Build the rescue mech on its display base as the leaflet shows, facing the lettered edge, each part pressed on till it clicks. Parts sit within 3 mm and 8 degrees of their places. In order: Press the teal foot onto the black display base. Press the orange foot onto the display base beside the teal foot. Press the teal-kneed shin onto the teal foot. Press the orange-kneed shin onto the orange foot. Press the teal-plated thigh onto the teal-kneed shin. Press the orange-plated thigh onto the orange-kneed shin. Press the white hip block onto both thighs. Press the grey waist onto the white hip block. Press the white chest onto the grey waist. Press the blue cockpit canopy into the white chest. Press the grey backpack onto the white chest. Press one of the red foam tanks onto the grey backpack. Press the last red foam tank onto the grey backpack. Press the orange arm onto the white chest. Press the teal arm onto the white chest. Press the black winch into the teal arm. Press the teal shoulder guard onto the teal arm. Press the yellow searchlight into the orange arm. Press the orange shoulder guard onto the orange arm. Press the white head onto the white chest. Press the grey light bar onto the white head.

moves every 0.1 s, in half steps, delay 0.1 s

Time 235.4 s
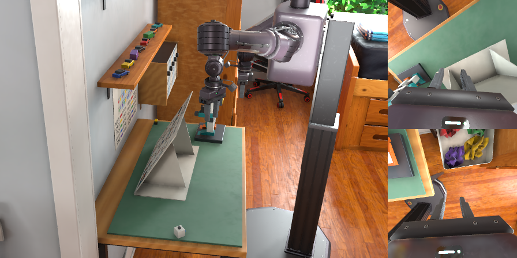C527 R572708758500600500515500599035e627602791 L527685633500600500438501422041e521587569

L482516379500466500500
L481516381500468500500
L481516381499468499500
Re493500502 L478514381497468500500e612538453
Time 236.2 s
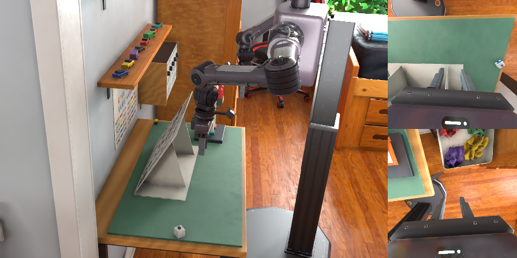C527 R572708758500600500515500599035e627603791 L517693580500600500483500401041e570603536

L468522386500468500500e521492497
L468526386500466500500e508500500
L467528390499466501500e496504502
L469534391499466501500
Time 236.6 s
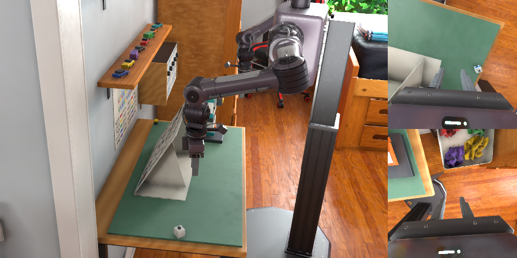C527 R571708758500600500515500599035e627603791 L510698555501600501509501400041e575601535

L468542395499464501500
L471552401497464500500
L474564418499464501500
L479572433499464501500
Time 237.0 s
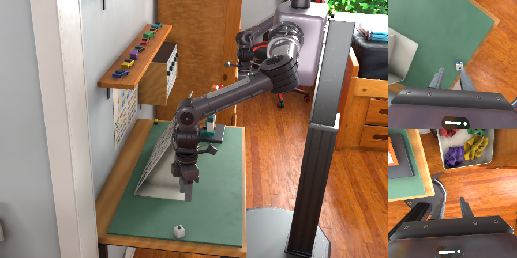C527 R571708757500600500515500599035e627602791 L503709532501600500535500407041e568601536

L486568455499472501500
L492560479499480501500
L500546494499488501500
L503528503
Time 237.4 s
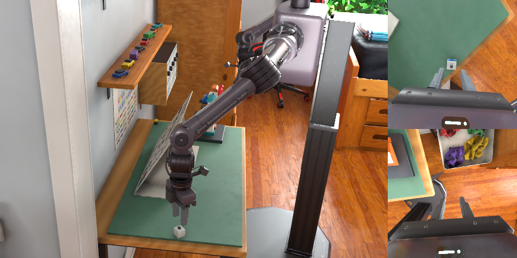C527 R571708757500600500515500599035e627602791 L500724523500600500553500415041e555603540

L504512504
hold
L501498501500500500500
hold
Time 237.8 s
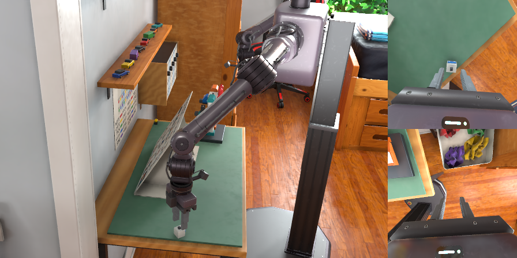C527 R572708757500600500515500599035e627602791 L501726524500600500553500416041e552604541

hold
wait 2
L503498503
L502498504
L502498504
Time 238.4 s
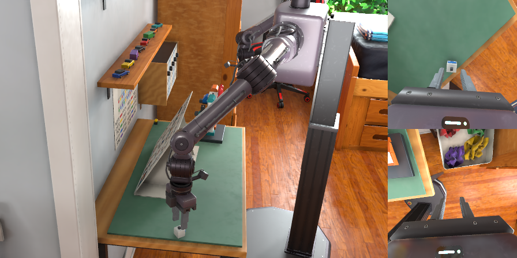C527 R571708757500600500515500599035e627602791 L501727524500600500554500416041e552604541

hold
hold
L501504501
L503510500
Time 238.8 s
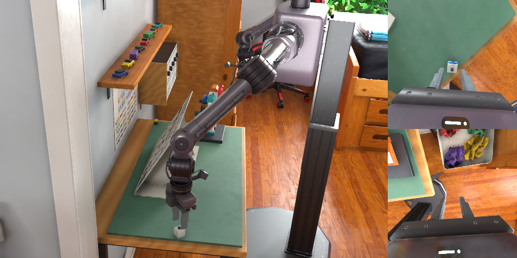C527 R571708757500600500515500599035e627602791 L500727524500600500554500416041e552604541

L503520500
L500530500
L501534501e479522514
L501530501500502500494
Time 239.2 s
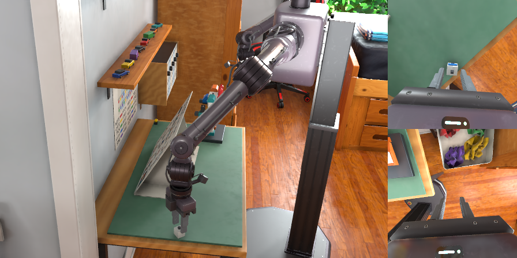C527 R572708757500600500515500599035e627602791 L500730524500600500554500416041e549606543

L504520501
L500510500
hold
hold
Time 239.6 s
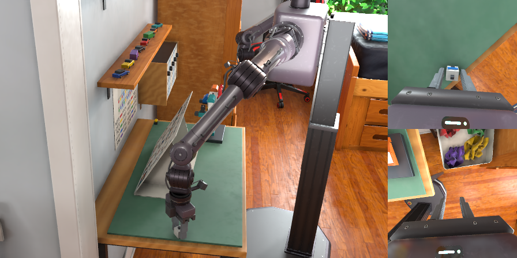C527 R571708757500600500515500599035e627602791 L500736524501600500553500415041e546609545

L501498501499500501494
hold
L503498500500500500494
hold
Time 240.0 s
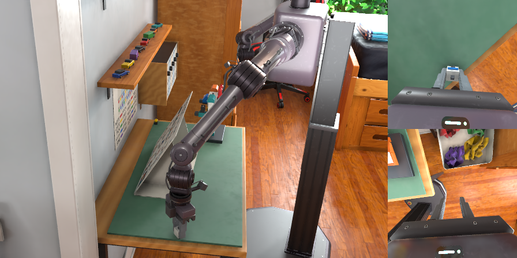C527 R571708757500600500515500599035e627602791 L500737524500600500553500415029e546609545

L503498500500500500494
hold
hold
L501486501
L503474503
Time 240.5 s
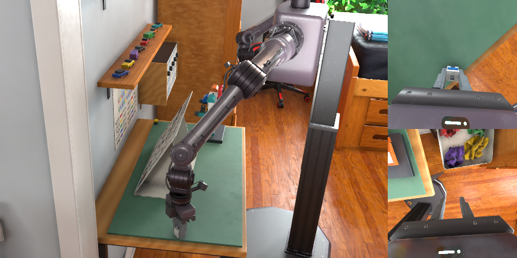C527 R571708757500600500515500599035e627602791 L500737524500600500553500415028e546609545

L504474504500512500500
L509478511500528500500
L521476530500542500500
L538474548500550500500
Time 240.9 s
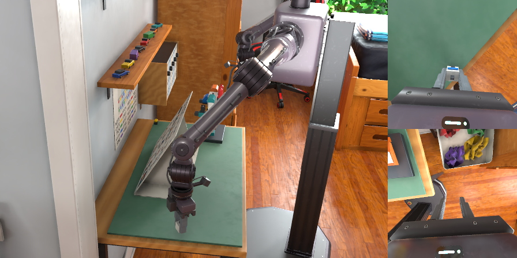C527 R571708757500600500515500599035e627602791 L501732525500600500544500410028e550606543

L550474567500554500500
L557474581503552500500
L557474589501550499500
L554476592500550500500
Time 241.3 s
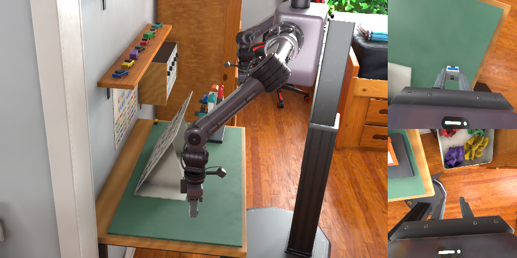C527 R572708757500600500515500599035e627602791 L513726541500600500501500400028e561601538

L549476595500548500500e532490491
L546476595501548499500e524496494
L540474596501550499500
L536472594500552500500
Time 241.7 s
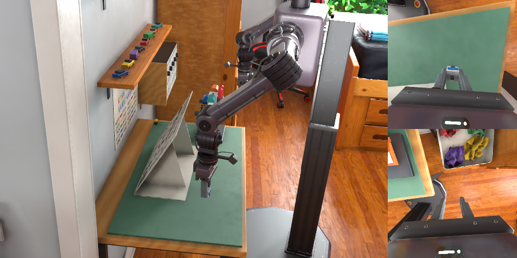C527 R571708758500600500515500599035e627603791 L523721562500600500463500407028e569599536

L529470593500552500500
L522468595501552499500
L521466594501554499500
L516466593500556500500
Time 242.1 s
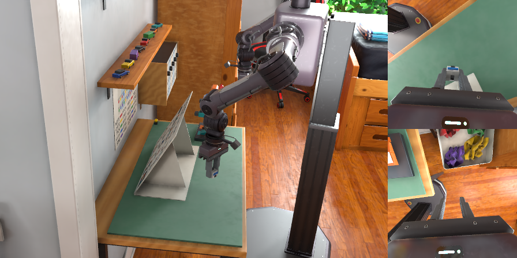C527 R572708758500600500515500599035e627603791 L528714583500600500430500429028e566599537

L511464593500556500500
L509464592500556500500
L506464592501556499500
L506462592501556499500
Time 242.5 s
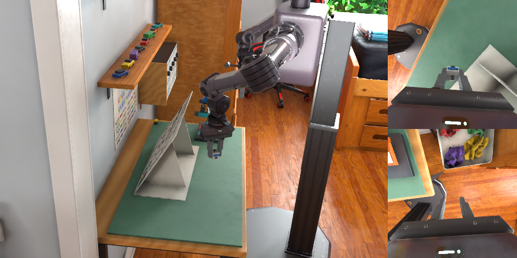C527 R572708758500600500515500599035e627603791 L530707601500600500408500461028e554603540

L505462590500556500500e407514559
L502462591500554500500
L501460592500554500500
L502460593500556500500e408486590
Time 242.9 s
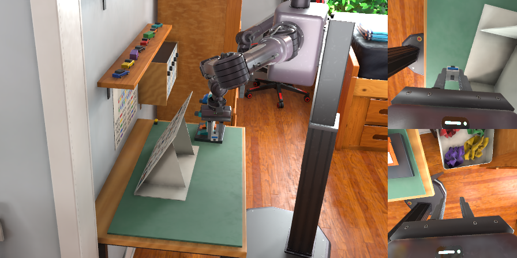C527 R571708758500600500515500599035e627602791 L531698624500600500400500508028e535606552

L502460593500556500500e412458604
L501460592500554500500e427438614
L502458593500552500500e442424618
L501458592500552500500e461420615
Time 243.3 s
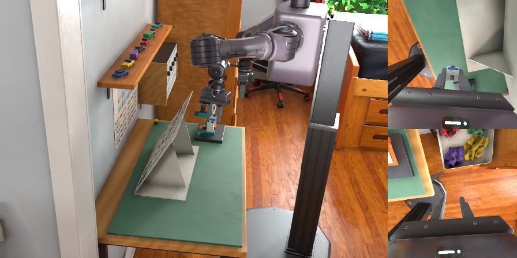C527 R571708758500600500515500599035e627602791 L531690643500600500410500544028e516598575

L502458593501552499500e477436609
L502458596501550499500e488444603
L504460595503550500500e501448600
L502460596501550501500e505458593
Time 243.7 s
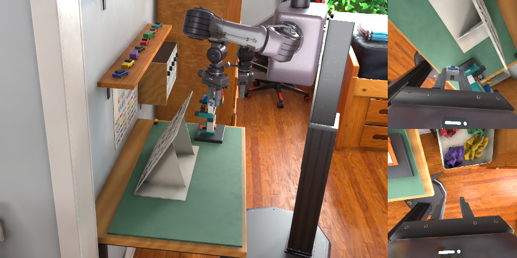C527 R572708758500600500515500599035e627602791 L531680667500600499438501578028e510583600

L504464598500550500500e509472592
L507466597501552499500e516476590
L505472596503552500500
L505482593501552501500
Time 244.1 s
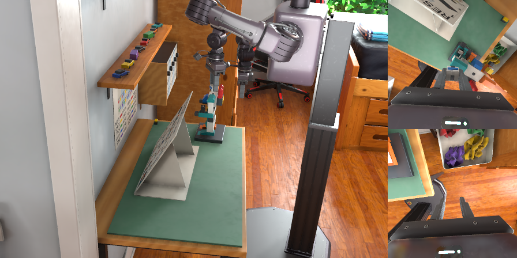C527 R572708758500600500515500599035e627603791 L531673686500600500468501595028e512575620

L504500582500550500500
L505518563500544500500
L503534538503534500500
L502540515503522500500
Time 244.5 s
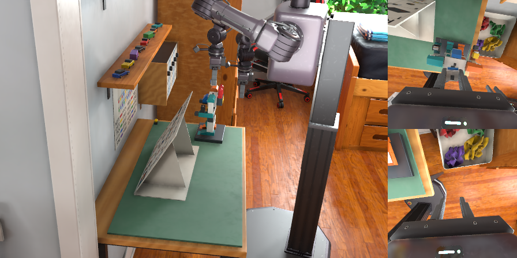C527 R572708758500600500515500599035e627603791 L532674706500600499509501600028e518574638

L501534501501510501500
L501526496
L501512496
L501504499500500500500
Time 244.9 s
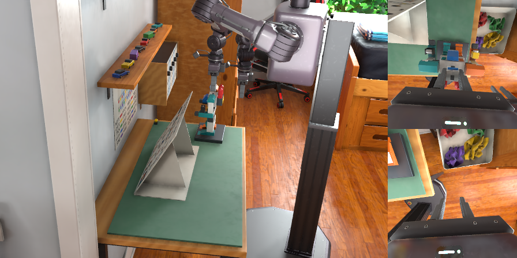C527 R572708758500600500515500599035e627603791 L532681707500600500516500599028e518578641

hold
hold
L501498496
hold
L501500496
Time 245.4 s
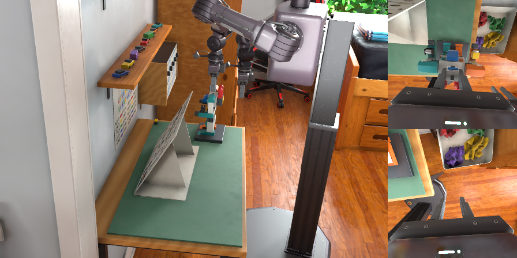C527 R572708758500600500515500599035e627603791 L532681707500600500516500599028e518578642

L501506496
L501512496
L501514496
L501516496
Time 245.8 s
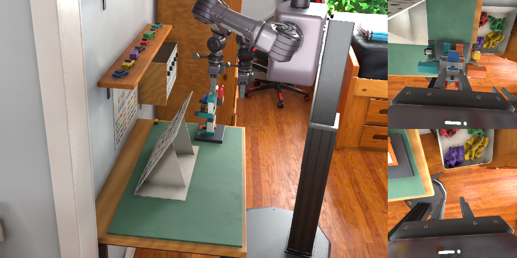C527 R572708758500600500515500599035e627603791 L532683706500600500516500599028e518579642

L501520496
L501520496
L501518496
L501520496
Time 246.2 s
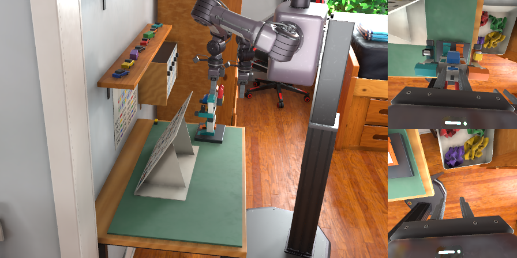C527 R572708758500600500515500599035e627602791 L532686706500600500516500599028e517581642

hold
L501514496
L501504496
L501500496
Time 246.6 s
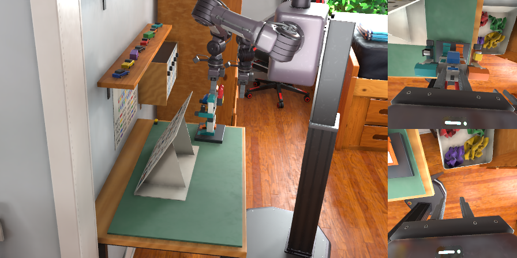C527 R572708758500600500515500599035e627603791 L532686706500600500516500599028e518581642

hold
hold
hold
hold
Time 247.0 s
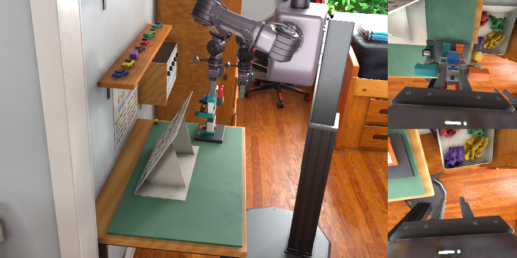C527 R572708758500600500515500599035e627603791 L532686706500600500516500599028e517581642

L501498496500500500512
hold
hold
hold
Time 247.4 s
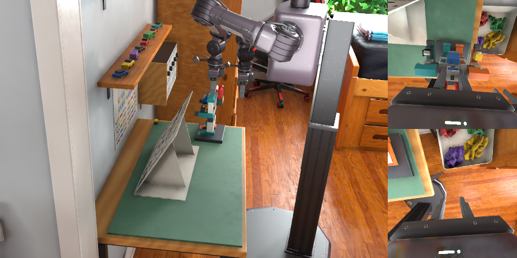C527 R572708758500600500515500599035e627603791 L532686706500600500516500599028e517581642

hold
L501498499
hold
L501496499
L501488499
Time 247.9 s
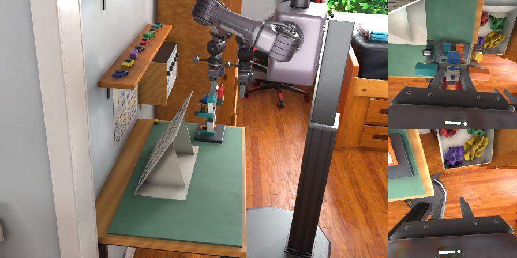C527 R572708758500600500515500599035e627603791 L532686706500600500516500599040e517580642

L503476497
L500456497
L493436499500500500520
L476426506
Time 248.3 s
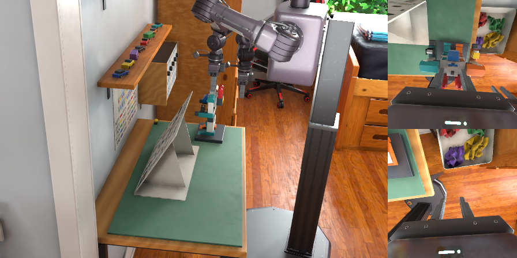C527 R572708758500600500515500599035e627603791 L532680706500600500516500599040e518577641

L458428511
L450446514
L451466515e521470513
L462482512e519476515
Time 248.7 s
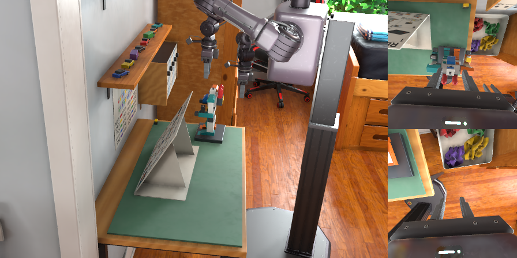C527 R572708758500600500515500599035e627603791 L522665709500600500516500599055e520570638

L478490504
L490496499
hold
hold
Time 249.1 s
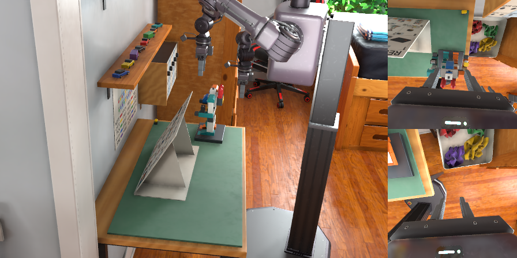C527 R572708758500600500515500599035e627603791 L518663711500600500516500599060e522567640

hold
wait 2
L503500494
hold
L503500494
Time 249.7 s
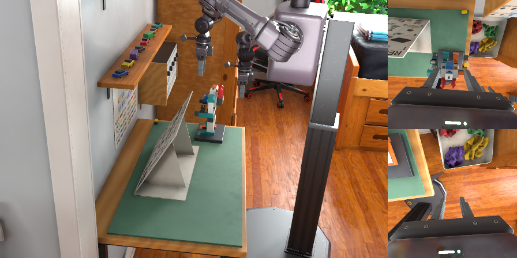C527 R572708758500600500515500599035e627603791 L518664711500600500516500599060e522567640

hold
hold
R500496500500492500492
R496492504500484500500
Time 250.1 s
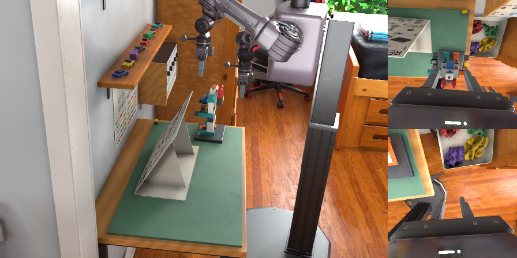C527 R572708758500600500515500599035e627603791 L518664710500600500516500599060e522567639

R489486512500472500500
R484480521500458500500
R476474530500444500500
R471468536501434501500
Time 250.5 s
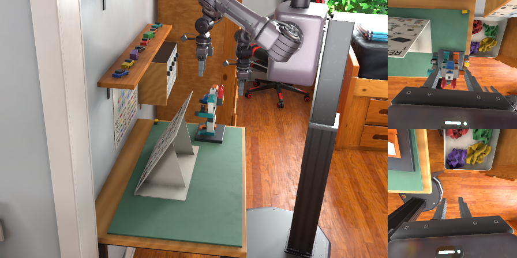C527 R569706761500600500494500600027e627602791 L518664710500600500516500599060e522567639

R469466537500430500500e486486504
R469466537500430500500
R468466536500430500500
R471466536501430499500
